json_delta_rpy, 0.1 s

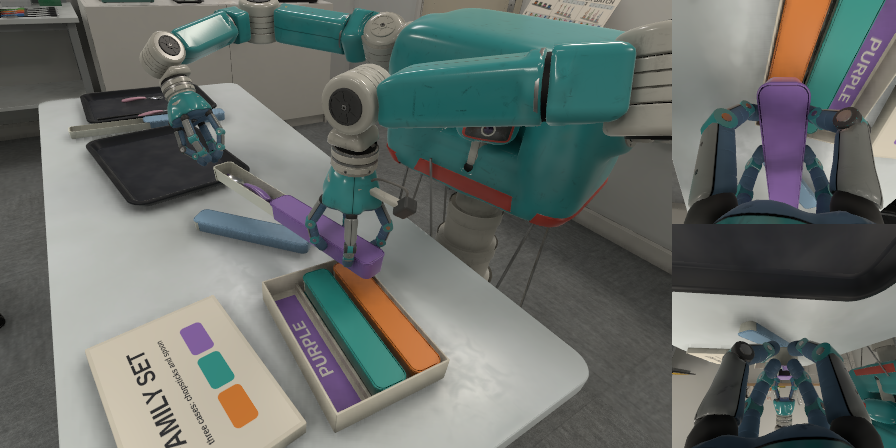R 468 -361 90, 0 66 -75, -71 53 46, 16, tips 0 -16 123, 15 0 123, 0 14 123, -14 0 123. L 466 16 92, -1 0 -100, 71 71 -1, 56, tips 0 34 122, 35 0 122, 0 -35 123, -35 0 122. Base. Camera 825 326 455, -60 -56 -57, -71 70 6

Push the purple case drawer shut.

{"right": {"position": {"x": 0.3, "y": 7.2, "z": -4.0}, "rotation": {"roll": 2.2, "pitch": 0.1, "yaw": 0.2}, "grip": 0.09, "thumb": {"thumb_x": 0.0, "thumb_y": -0.6, "thumb_z": 2.5}, "index": {"index_x": 5.1, "index_y": 0.0, "index_z": 2.8}, "middle": {"middle_x": 0.0, "middle_y": 6.7, "middle_z": 3.0}, "ring": {"ring_x": -5.4, "ring_y": 0.0, "ring_z": 3.0}}, "left": {"grip": 0.33, "index": {"index_x": 0.0, "index_y": 0.0, "index_z": 1.0}}}
